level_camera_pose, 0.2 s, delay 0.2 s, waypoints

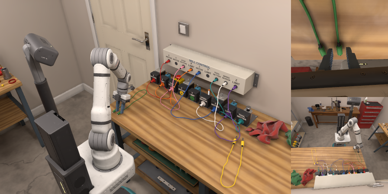R -267 1086 1366, -24 93 -30, 77 0 -63, 30. Base. Camera 1110, -5 59 81, 100 9 0
R433772592476593470577500437030 B500500500

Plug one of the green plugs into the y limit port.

R433773592476593471578500437030
